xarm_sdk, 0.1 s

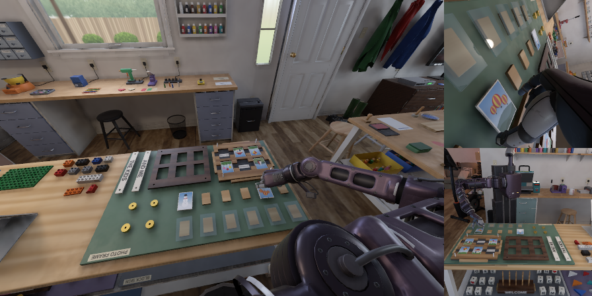R 277 -423 52, 35 -22 -91, 53 85 0, 44, tips 12 1 104, 12 78 105, 5 36 62, -8 34 55, -18 33 50. Base. Camera 115 -57 567, 59 -48 -65, -63 -77 0
arm.set_servo_cartesian([276.9, -422.9, 52.3, 179.9, 24.4, 147.7])
arm.set_gripper_position(463)
arm.move_thumb(12.5, 0.6, 104.3)
arm.move_index(12.1, 77.9, 105.2)
arm.move_middle(5.1, 36.2, 62.1)
arm.move_ring(-8.5, 34.1, 55.1)
arm.move_little(-18.2, 32.7, 50.2)
base.move(0.0, 0.0, 0.0)

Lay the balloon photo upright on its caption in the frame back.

arm.set_servo_cartesian([277.2, -422.7, 51.0, 179.9, 24.3, 147.9])
arm.set_gripper_position(462)
arm.move_thumb(12.4, 0.2, 104.3)
arm.move_index(12.2, 77.3, 105.2)
arm.move_middle(5.1, 36.2, 62.2)
arm.move_little(-18.0, 32.7, 50.3)
base.move(0.0, 0.1, 0.0)
